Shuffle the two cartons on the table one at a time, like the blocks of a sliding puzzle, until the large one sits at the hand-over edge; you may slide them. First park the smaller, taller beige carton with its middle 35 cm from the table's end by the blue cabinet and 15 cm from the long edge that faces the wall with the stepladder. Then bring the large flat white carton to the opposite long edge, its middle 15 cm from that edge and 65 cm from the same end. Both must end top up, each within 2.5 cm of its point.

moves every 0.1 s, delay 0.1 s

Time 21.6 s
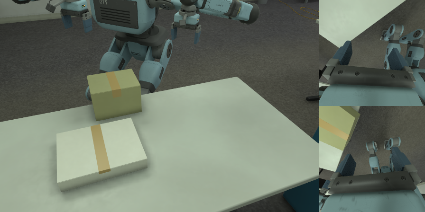C537 R419582494500600500410500543094e339559550 L531596501500600500410500543094e613581551

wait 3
L500501500500499500500
L500502499
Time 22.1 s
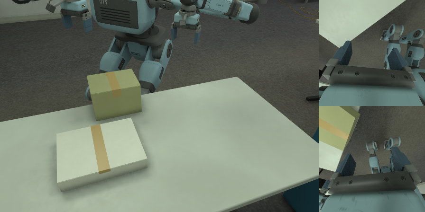C537 R419582494500600500410500543094e339559550 L531596501500600500410500543094e613581551

L500502499501499501500e499505499
L499503498501498501500e500507499
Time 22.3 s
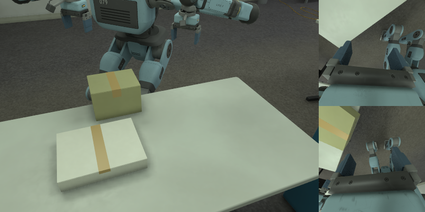C537 R419582494500600500410500543094e339559550 L531597501499600501409499542094e613582551

L499503498500497501500e499506499
L499503498500497502500e498506500
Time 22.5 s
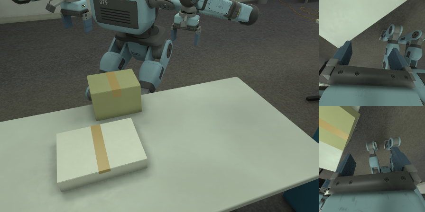C537 R419582494500600500410500543094e339559550 L531598501499600501409499540094e613582550

L498504498501497502500e499507499
L498505497501497502500e498507498
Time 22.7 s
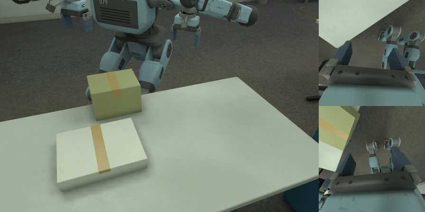C537 R419582494500600500410500543094e339559550 L531599500497600501407497538094e612584550

L497506497501496502500e498510498
L496506496501496502500e498509497
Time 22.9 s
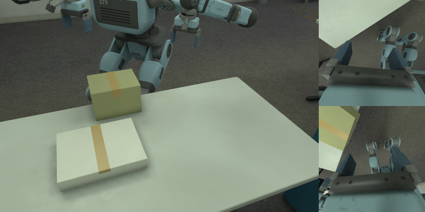C537 R419582494500600500410500543094e339559550 L530600499495600502406495535094e612586550

L496506496501496502500e496510496
L495507496501496502500e495511495
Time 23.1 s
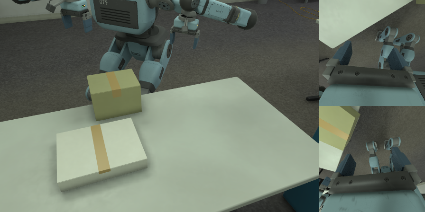C537 R419582494500600500410500543094e339559550 L529601499494600503406494533094e611587549

L494508496501496502500e496510495
L493508495502496502500e495511493
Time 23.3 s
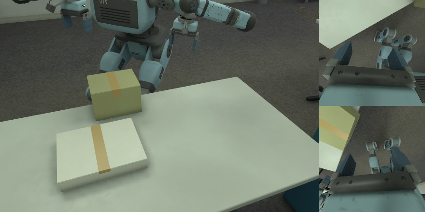C537 R419582494500600500410500543094e339559550 L528603498492600503405492529094e610591548

L492507495502496502500e494512492
L490507495501496502500e493514491
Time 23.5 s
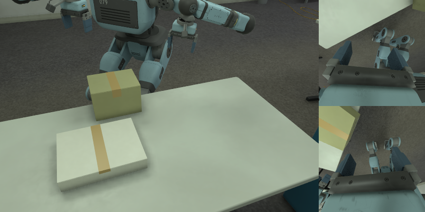C537 R419582494500600500410500543094e339559550 L526605497491599505404490526094e609593546

L489508494501497502500e493513490
L488507494502497503500e493511490
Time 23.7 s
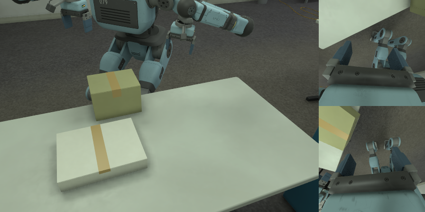C537 R419582494500600500410500543094e339559550 L523606495489599505403488523094e607596543

L487507494502496502500e493511489
L486507494501497502500e491511488
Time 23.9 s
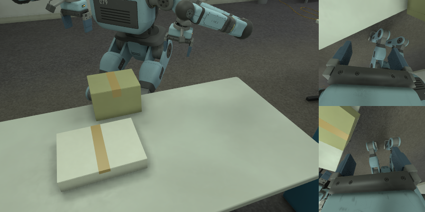C537 R419582494500600500410500543094e339559550 L521608494487599507403486520094e605598541

L484506494501498502500e490511486
L483506494501497501500e489510485
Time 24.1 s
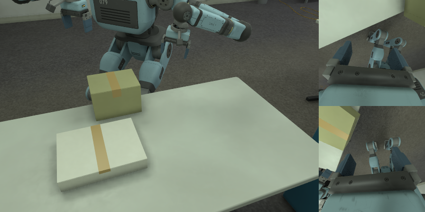C537 R419582494500600500410500543094e339559550 L517609493486599507403485518094e603600538

L483505494501497501500e488508484
L483504494501498501500e489506484
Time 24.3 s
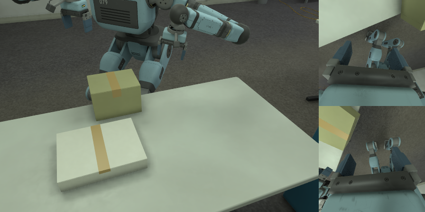C537 R419582494500600500410500543094e339559550 L513611491485599508403484516094e601602534

L482504494501499500500e489506483
L481503494501499500500e487504482
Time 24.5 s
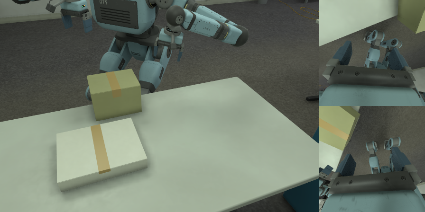C537 R419582494500600500410500543094e339559550 L511611490485599508402484515094e599602532

L481503494500498500500e488502483
L482502495500498499500e489500483
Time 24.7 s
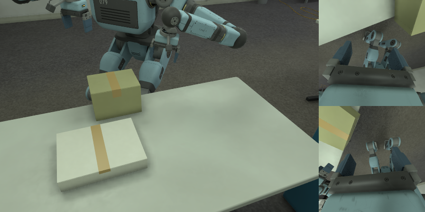C537 R419582494500600500410500543094e339559550 L505612489486599509402485514094e595604526

L482501495500499499500e488498482
L483501495499499499500e488497483
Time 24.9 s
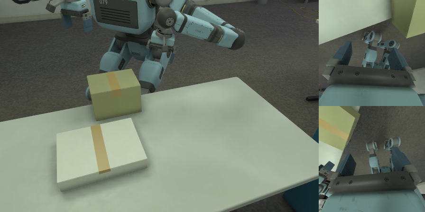C537 R419582494500600500410500543094e339559550 L501612488487599509402486513094e592603522

L484501495499499498500e489497484
L484500495499499498500e488493483
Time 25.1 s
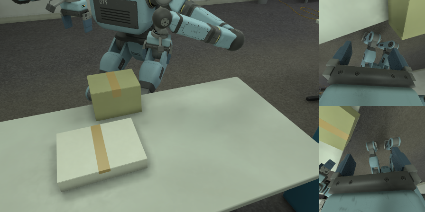C537 R419582494500600500410500543094e339559550 L498613487488599508402487512094e590603519

L485499496499499498500e489491484
L486499496499499498500e489492485
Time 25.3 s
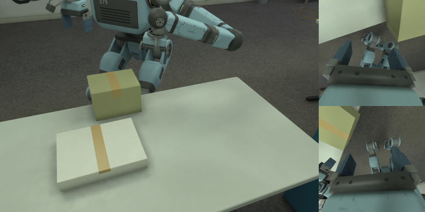C537 R419582494500600500410500543094e339559550 L494613486490599507401489511094e587601515

L488498496499499498500e489492486
L489498496498499497500e491492487
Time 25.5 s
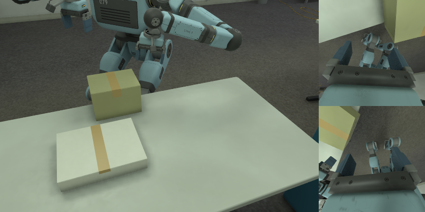C537 R419582494500600500410500543094e339559550 L491612485492599506401491511094e585599512

L490499496498499497500e492491488
L491499497498499498500e493491490
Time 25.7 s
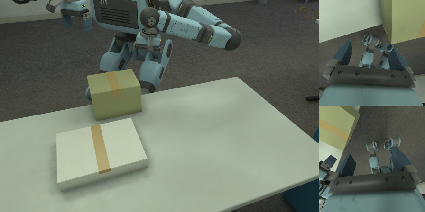C537 R419582494500600500410500543094e339559550 L489612484494600505401494510094e583597509

L492498497498499498500e493491491
L493498497499499498500e492491491
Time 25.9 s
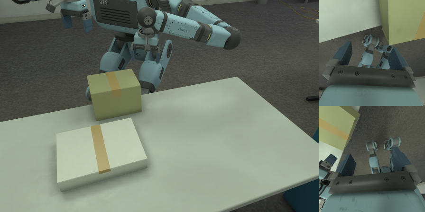C537 R419582494500600500410500543094e339559550 L487612483496600503401496509094e581595507

L494498497499499498500e493492492
L495499498498500498500e496494494
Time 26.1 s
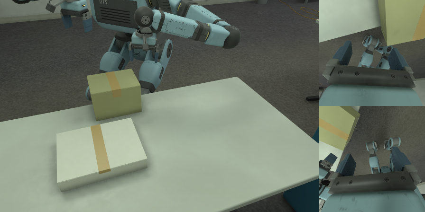C537 R419582494500600500410500543094e339559550 L486611483498600502400497508094e580594505

L496499498e496494495
L497499498499499499500e497494496
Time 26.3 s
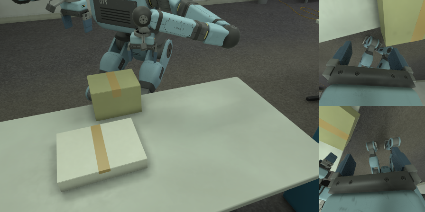C537 R419582494500600500410500543094e339559550 L485611482499600501400499509094e579592504

L497499498499499499500e496495496
Le498497498
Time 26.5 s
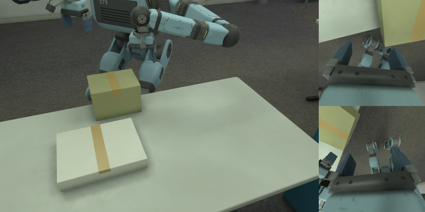C537 R419582494500600500410500543094e339559550 L484611482500600500400500508094e578591503

hold
L500500500
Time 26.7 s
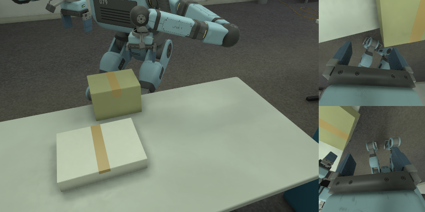C537 R419582494500600500410500543094e339559550 L484611482500600500400500508094e578591503

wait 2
L490502496500497499500
L478505491500494499500e479502484
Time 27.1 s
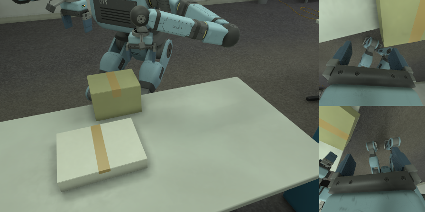C537 R419582494500600500410500543094e339559550 L484611482499600500400499508094e578591503

L464508484500490500500e467500477
L455510480500488500500e460500474
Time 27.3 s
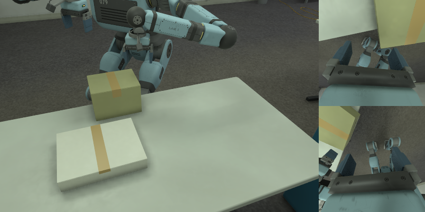C537 R419582494500600500410500543094e339559550 L478612479500600500400500501094e570592497

L452513480500488500500e457500475
L454514481499490501500e459504480
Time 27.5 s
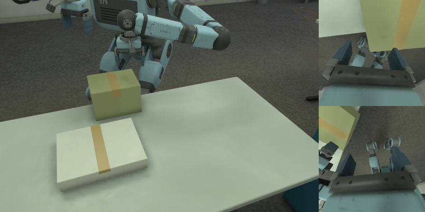C537 R419582494500600500410500543094e339559550 L467615475501600501400501492094e560592492

L464514485499493501500e466507486
L475512490
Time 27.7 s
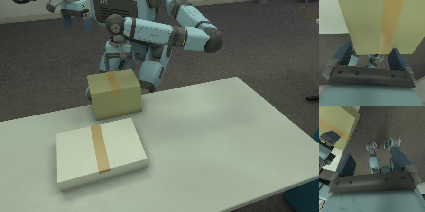C537 R419582494500600500410500543094e339559550 L458618471500600500401500485094e552593488

L487506495
L496501498
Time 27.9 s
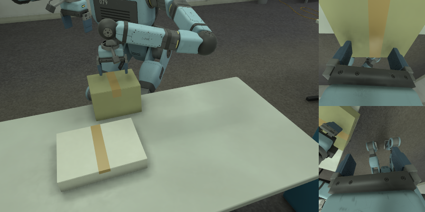C537 R419582494500600500410500543094e339559550 L453620469500600500401500484094e549594487

hold
hold
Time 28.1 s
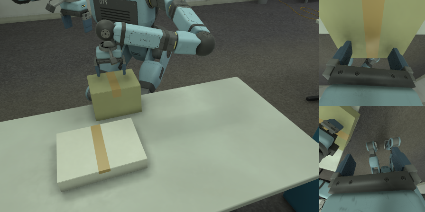C537 R419582494500600500410500543094e339559550 L453620469500600500401500484094e549594487

L500508500
L500516500
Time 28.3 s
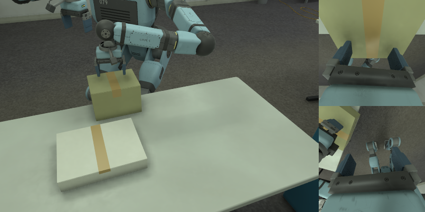C537 R419582494500600500410500543094e339559550 L453621469500600500401500484094e549595488

L501516500
L501511500
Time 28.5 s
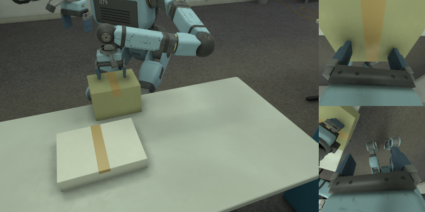C537 R419582494500600500410500543094e339559550 L453625469500600500401500484094e549596488

L507506501
L515505502500500500500
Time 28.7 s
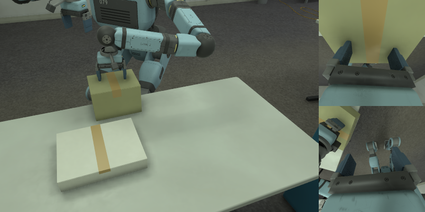C537 R419582494500600500410500543094e339559550 L454626469500600500401500484093e551597489

L527505502
L537505503
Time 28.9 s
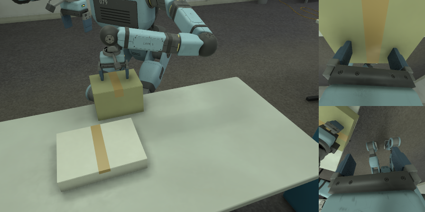C537 R418582494500600500410500543094e339559550 L459625469500600500401500484093e555596490

L543505504
L545505503
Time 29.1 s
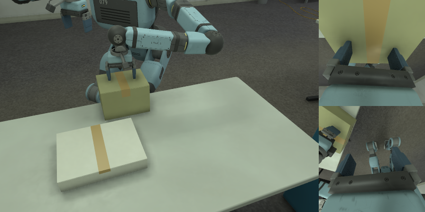C537 R419582494500600500410500543094e339559550 L467625470500600500401500484093e564595494

L546505501
L547505498
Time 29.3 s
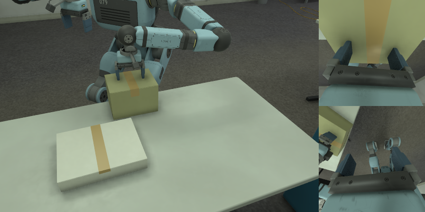C537 R418582494500600500410500543094e339559550 L477626470500600500401500484093e572592499

L546505494e537483525
L545505490
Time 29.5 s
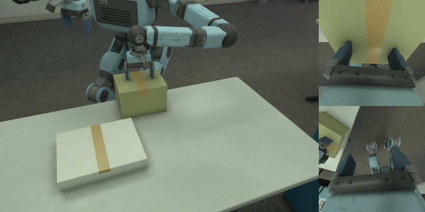C537 R419582494500600500410500543094e339559550 L487626469500600500401500484093e580589504

L544505486
L543505483
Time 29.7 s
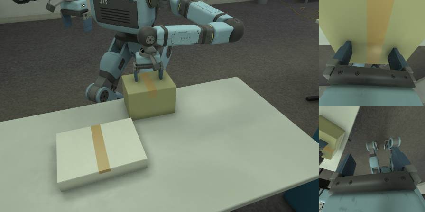C537 R418582494500600500410500543094e339559550 L496626466500600500401500484093e586586509

L542505478
L539505474
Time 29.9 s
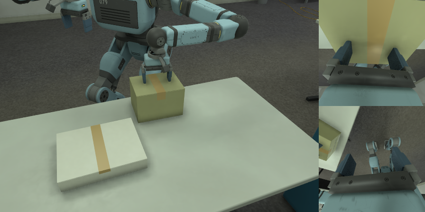C537 R419582494500600500410500543094e339559550 L504626462500600500401500484093e591583513

L536505471
L534505469
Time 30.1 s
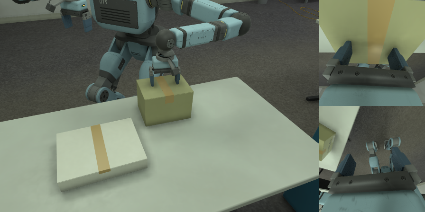C537 R419582494500600500410500543094e339559550 L512625456500600500401500484094e593582515

L533505467
L532505466
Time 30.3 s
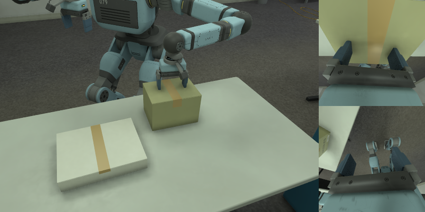C537 R419582494500600500410500543094e339559550 L519625449500600500401500484094e593582516

L532505466
L532505466
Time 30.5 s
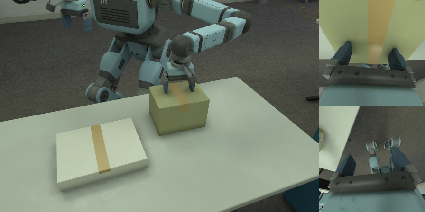C537 R418582494500600500410500543094e339559550 L525625442500600500401500484094e593582516

L532505466
L531505466e494500493
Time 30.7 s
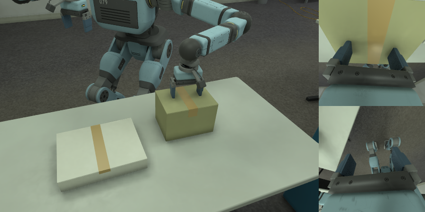C537 R419582494500600500410500543094e339559550 L532625435500600500401500484094e592582514

L531505466e493500492
L532505466e491502490
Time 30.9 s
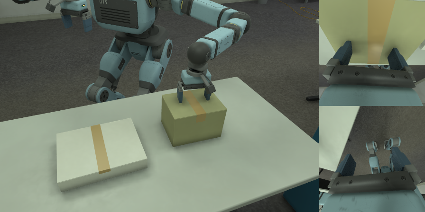C537 R418581494500600500410500543094e339559550 L537625429500600500401500484094e591582514

L532505466
L531505466
